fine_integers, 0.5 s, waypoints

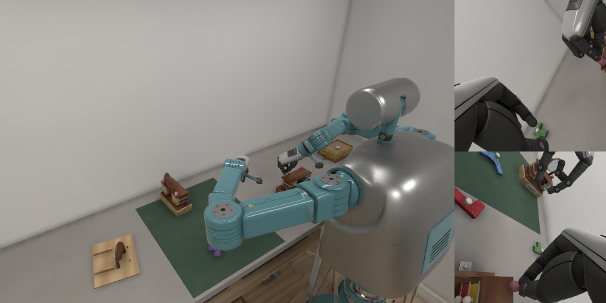R 445 22 121, 26 -22 -94, 64 77 0, 0, tips 11 42 124, 17 50 125, 6 44 66. L 487 217 154, 27 -27 -93, -65 66 -38, 11, tips 15 -29 125, 16 -65 125, 6 -44 74. Base. Camera -263 833 844, 70 -50 -51, -58 -82 1
44456,2228,12112,9613,26388,-1673,0,1106,4196,12423,1680,5017,12513,625,4401,6641,48654,21681,15377,-11237,27242,-5303,1061,1505,-2875,12452,1560,-6462,12514,582,-4409,7437,0,0,0

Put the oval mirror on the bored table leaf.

44460,2231,12088,9611,26390,-1669,883,1499,3039,12417,1491,6371,12518,625,4395,7314,48658,21675,15332,-11239,27247,-5301,1054,1489,-2882,12454,1545,-6467,12511,570,-4412,7451,-1,25,1
